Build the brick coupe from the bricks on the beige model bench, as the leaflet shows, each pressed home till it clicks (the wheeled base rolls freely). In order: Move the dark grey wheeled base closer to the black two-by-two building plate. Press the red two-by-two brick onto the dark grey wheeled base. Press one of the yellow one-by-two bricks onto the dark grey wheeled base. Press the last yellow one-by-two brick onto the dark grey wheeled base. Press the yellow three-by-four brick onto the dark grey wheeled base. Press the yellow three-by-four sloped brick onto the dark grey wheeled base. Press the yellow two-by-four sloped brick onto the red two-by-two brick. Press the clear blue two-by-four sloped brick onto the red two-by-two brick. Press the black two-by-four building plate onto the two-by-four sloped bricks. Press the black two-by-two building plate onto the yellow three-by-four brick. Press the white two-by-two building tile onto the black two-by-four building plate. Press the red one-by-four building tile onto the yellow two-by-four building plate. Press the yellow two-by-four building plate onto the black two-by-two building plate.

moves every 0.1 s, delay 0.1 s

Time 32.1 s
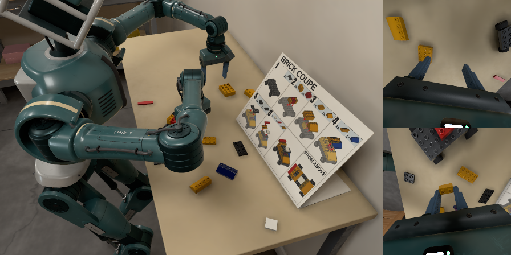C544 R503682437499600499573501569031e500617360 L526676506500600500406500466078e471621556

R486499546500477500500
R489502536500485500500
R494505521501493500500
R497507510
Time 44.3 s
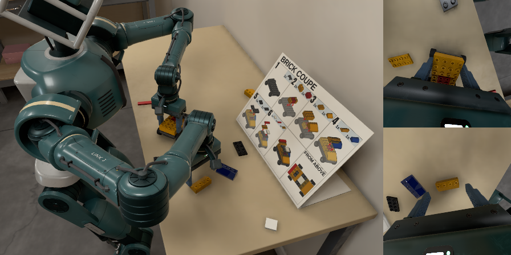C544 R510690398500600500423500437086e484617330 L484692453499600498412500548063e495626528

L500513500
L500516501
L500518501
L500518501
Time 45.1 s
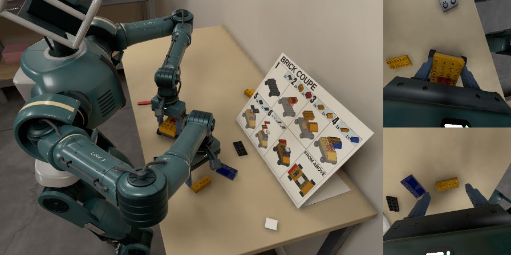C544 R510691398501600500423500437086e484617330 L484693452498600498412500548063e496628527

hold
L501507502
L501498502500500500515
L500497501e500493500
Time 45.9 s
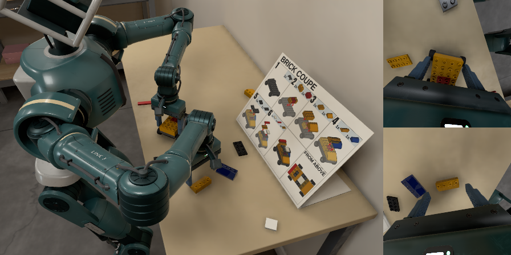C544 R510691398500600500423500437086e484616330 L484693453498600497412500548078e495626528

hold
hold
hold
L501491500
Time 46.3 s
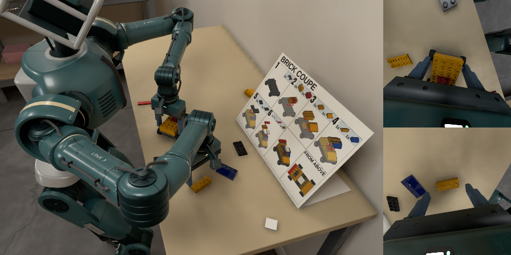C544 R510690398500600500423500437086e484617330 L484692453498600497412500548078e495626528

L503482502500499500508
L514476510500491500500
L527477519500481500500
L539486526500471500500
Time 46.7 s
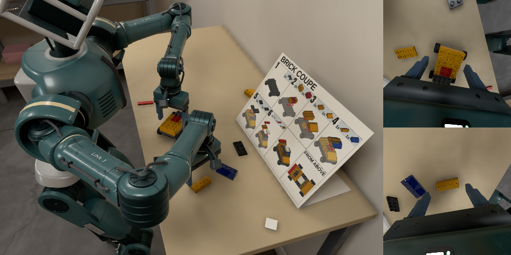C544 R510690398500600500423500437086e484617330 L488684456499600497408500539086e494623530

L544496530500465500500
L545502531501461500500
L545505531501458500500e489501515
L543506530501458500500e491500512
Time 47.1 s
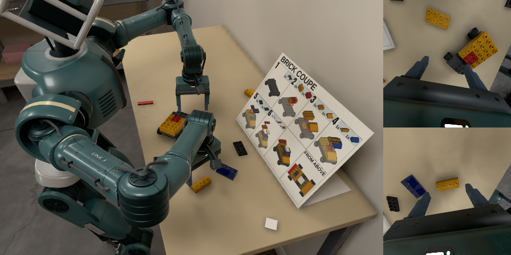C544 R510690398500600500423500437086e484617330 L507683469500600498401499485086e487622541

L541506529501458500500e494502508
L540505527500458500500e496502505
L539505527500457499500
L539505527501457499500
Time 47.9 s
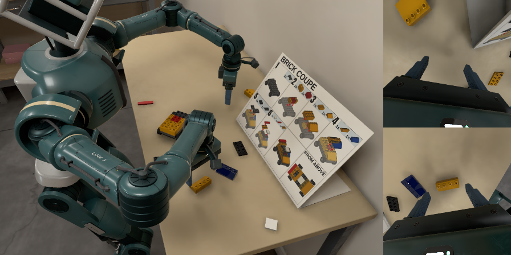C544 R510690398500600500423500437086e484617330 L542687494500600499489499401086e485625544

L545505530501461499500
L543506529500466499500
L539505527500473499500
L530503520500482499500
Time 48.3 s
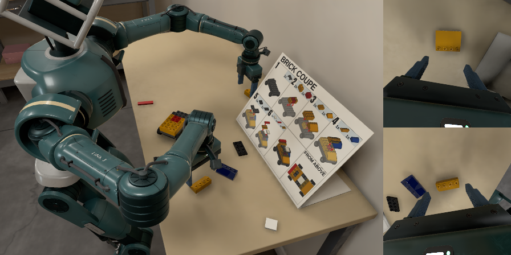C544 R510690398500600500423500437086e484617330 L561690508499600500543500410086e491626536

L519502513500490499500
L510501506501496500500
L503500501501499500500
hold
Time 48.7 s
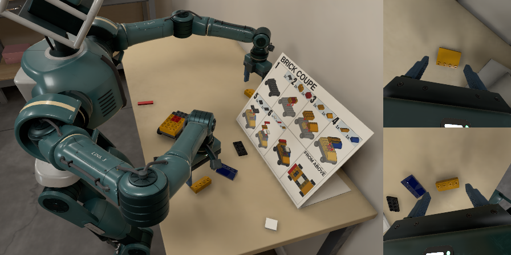C544 R510690398500600500423500437086e484617330 L568691513499600500556501417086e495628528

hold
hold
L501506500
L502513500499501499500
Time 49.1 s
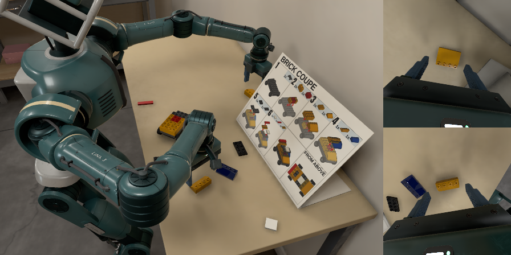C544 R510690398500600500423500437086e484617330 L568691513499600500556500417086e495628528

L502519499498501499500
L501520500498500499468
L501516500
L501510500500500499500
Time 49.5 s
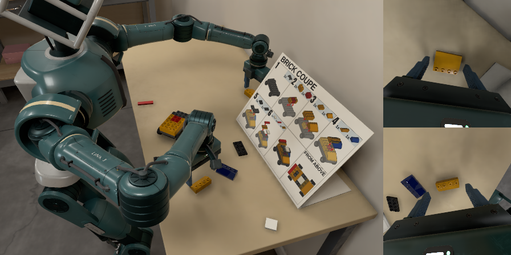C544 R510691398500600500423500437086e484617330 L569698513501600498555498417083e495632527

L500505499
hold
hold
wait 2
L495495498e497492507
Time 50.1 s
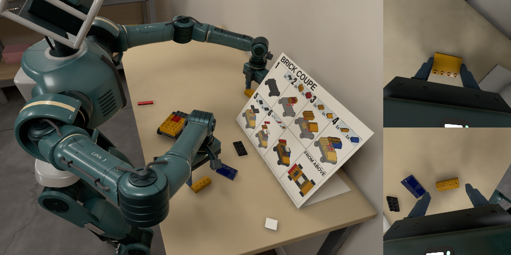C544 R510691398500600500423500437086e484617330 L569700512501600498555498417063e495634527

L488489494500499500500
L475485486500497500500
L461486480500495500500
L453487476499492501500
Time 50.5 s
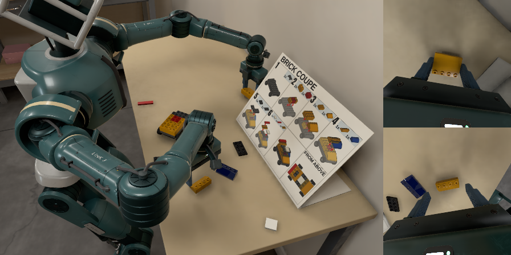C544 R510691398500600500423500437086e484617330 L563696509502600499557498418063e492629534

L451489474499490501500
L450489473500489501500e484489519
L450490474500489501500
L449489473500488502500
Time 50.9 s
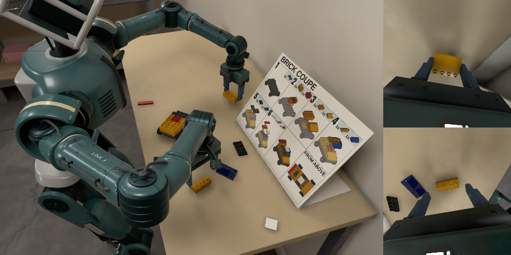C544 R510691398500600500423500437086e484617330 L545692500502600499566498425063e483625545

L449489473500488502500
L450490473500488501500
L450490473499489501500e498492501
L450490473499490501500
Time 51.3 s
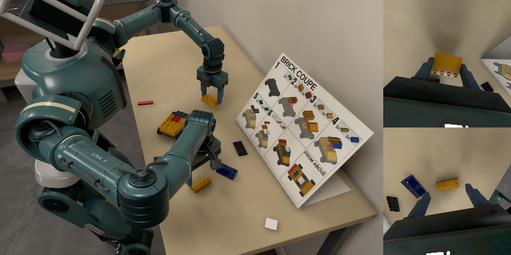C544 R510690398500600500423500437086e484617330 L520686486501600500579499439063e479623549

L451491474500491501500
L458495478500493501500
L467498482500495501500
L480503489
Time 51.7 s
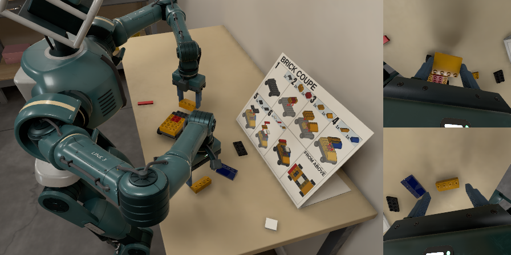C544 R510691398500600500423500437086e484617330 L499683475501600500587500450063e481620548

L491506494
L497505498
hold
hold
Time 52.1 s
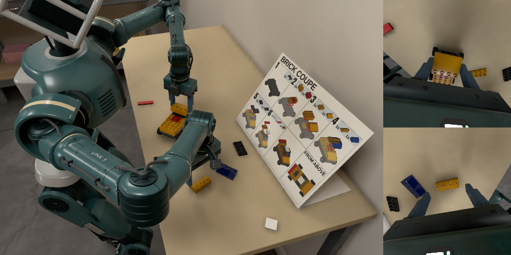C544 R510691398500600500423500437086e484617330 L494685472500600500588500452063e483621546

hold
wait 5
L501503500499499500500
L502505500498498500500
L501508500
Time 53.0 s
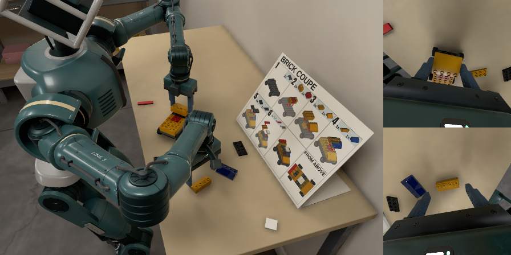C544 R510691398500600500423500437086e484616330 L494685472500600500588500453063e482621546

L500510500
L500509499e501501500
L499507498e502500498
L499506498e502501498
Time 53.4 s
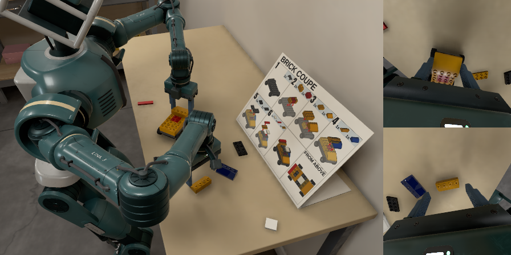C544 R510691398500600500423500437086e484617330 L494689472500600498589499454063e482623546

L499505499
L500504499
L500505499
L500506500
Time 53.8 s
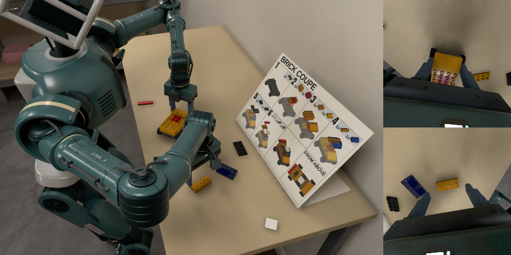C544 R510690398500600500423500437086e484617330 L494691472500600498589499454063e483623546

L500507500
L500510500
L500513500
L500515501
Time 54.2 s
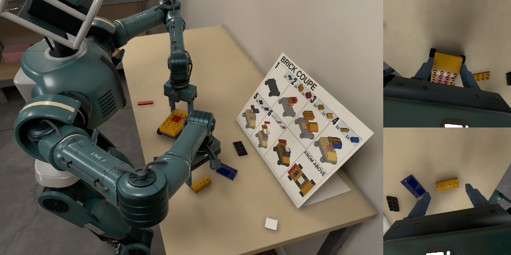C544 R510690398501600500423500437086e484617330 L494691471501600498589499454063e483623545

L500518501
L500518501
L500521501
hold
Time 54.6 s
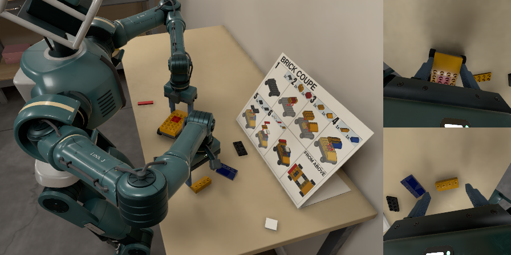C544 R510690398501600500423501437086e484617330 L494692471500600499589500454063e484624545

hold
hold
hold
L501507502
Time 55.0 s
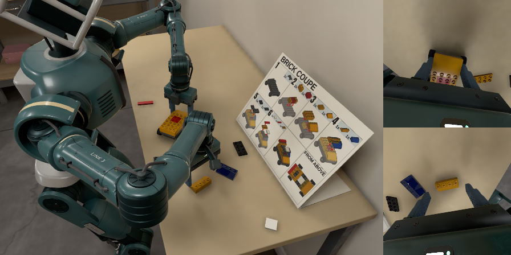C544 R510691398501600500423500437086e484617330 L494693471500600499589500454063e484625545

L501499501499500500515
L500498500
L500498500
hold
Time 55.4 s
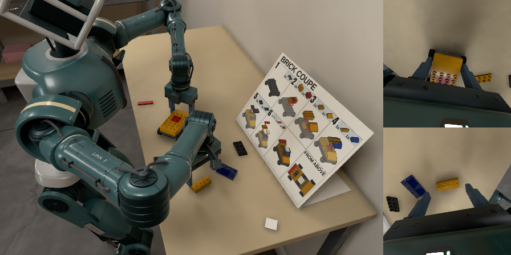C544 R510691398500600500423500437086e484617330 L494693471499600498589500454073e483625545

hold
hold
hold
L500491500
L502482501
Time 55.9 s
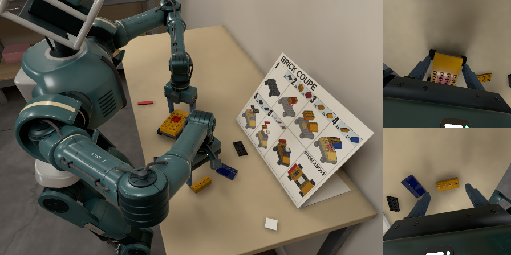C544 R510690398500600500423500437086e484617330 L494693471500600498589499454078e483625546

L511475508500497500500
L521473517501493500500
L531479524501490501500e487489513
L539486529500487500500
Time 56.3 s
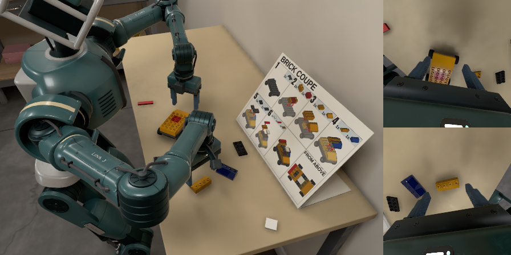C544 R510690398500600500423500437086e484617330 L497684474500600498590499457078e480620548

L542492532501485500500
L543495533501484500500
L543497532501484500500
L543497532501485500500
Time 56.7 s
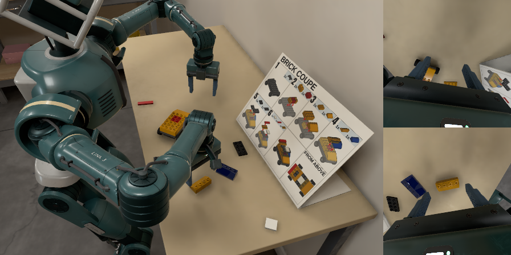C544 R510690398500600500423500437086e484617330 L514678487500600499597500476078e476619552

L540497530501487499500
L535497527501490499500e505497495
L527498520501493500500
L518499513
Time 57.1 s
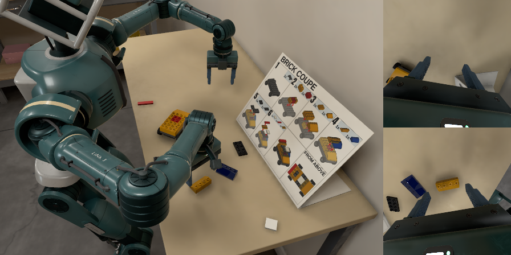C544 R510691398500600500423500437086e484617330 L533677502499600499600501499078e477619551

L508500506501499499500
hold
hold
hold
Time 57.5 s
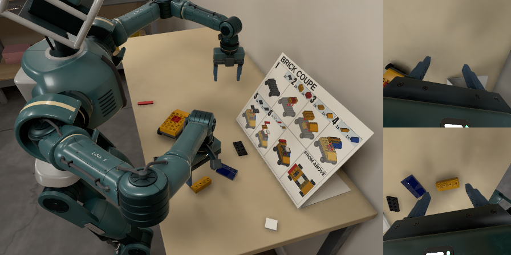C544 R510690398500600500423500437086e484617330 L538677506500600500600500502078e478619550

hold
R500507500
R500514500
R499519500501500501500
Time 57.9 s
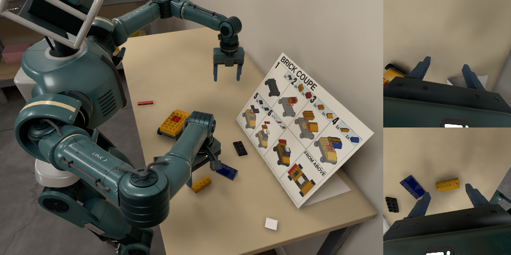C544 R510692398500600500423500437086e484617330 L538676506500600500600500502078e478619550

R499521500501500501468
R499517499
R500511500
R500505500
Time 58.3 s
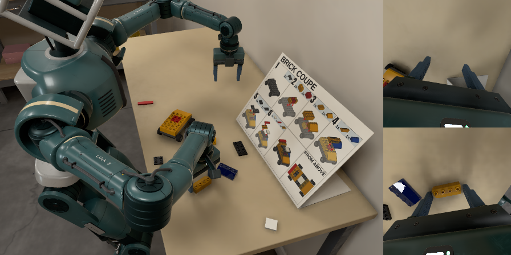C544 R510700398499600501423500437069e485621330 L538676505500600500600500502078e478619550

R500502500
hold
hold
L501500500
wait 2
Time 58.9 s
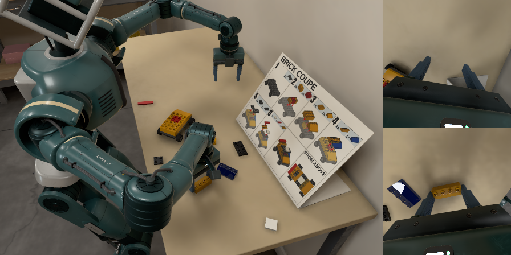C544 R510701398499600501423500437063e485622330 L538676506500600500600500502078e478619550

hold
R500492500
R499482502500498500500
R495473514500489500500
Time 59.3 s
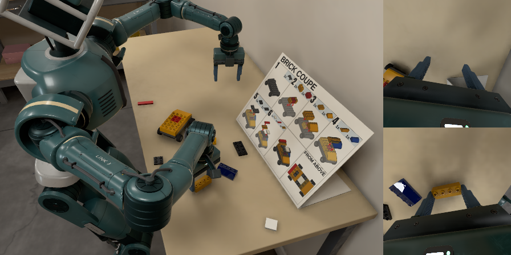C544 R510698398499600501423500436063e485622330 L538677506500600500600500502078e478619550

R491470527500477500500e511483518
R487475538500466500500e517483528
R485483544499460500500
R485490544500458500500
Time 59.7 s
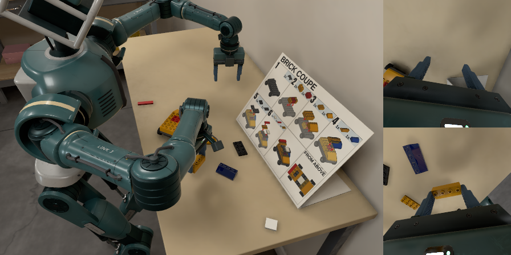C544 R505687410499600500454500411063e489615337 L538676506500600500600500502078e478619550

R486493541500458500500
R486494539500458500500
R486495539500457500500
R487495540500458500500
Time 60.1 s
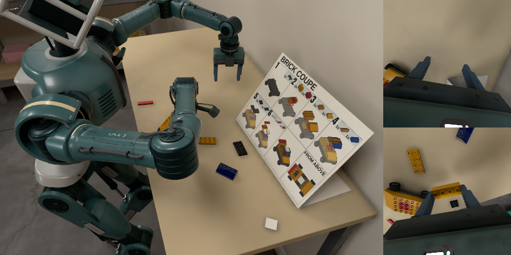C544 R499684426499600500509500400063e497614353 L538676505500600500600500502078e478619550

R486494541500458500500
R485494544501459500500
R484495545501461500500
R486498541500469500500
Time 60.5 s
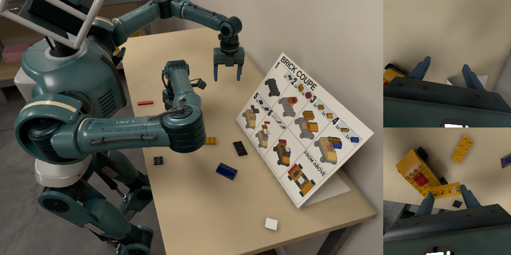C544 R493682444500600500567500425063e501614371 L538676506500600500600500502078e478619550

R489501533500479500500
R493504520501489500500
R497507509
hold
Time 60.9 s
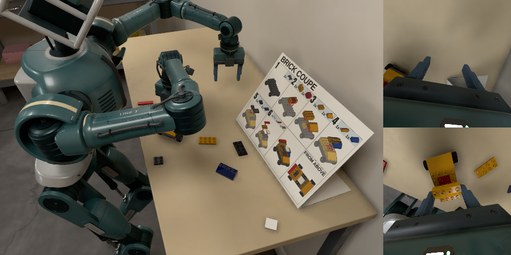C544 R487682459500600500588500453063e501616385 L538676506500600500600500502078e478619550

R500502500
hold
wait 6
R500504500500499500500
R500508500499498501500
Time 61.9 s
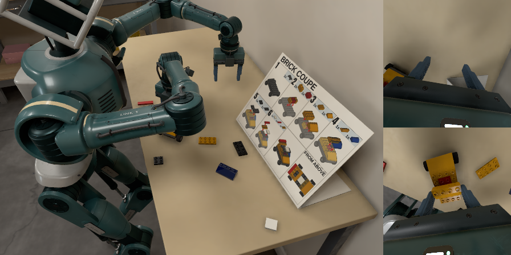C544 R487683459500600500588500453063e502617386 L538676506500600500600500502078e478619550

R499508500
R498506499500499500500
R498504498
R499504498
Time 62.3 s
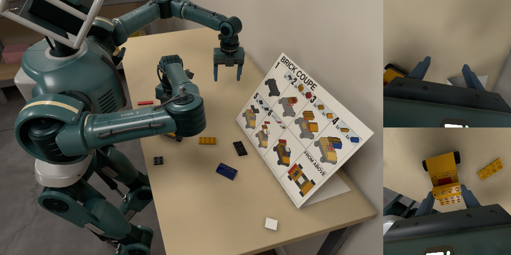C544 R487686459499600499589501455063e502618386 L538676506500600500600500502078e478619550

R499503499
R500505500
R500507500
R500510500
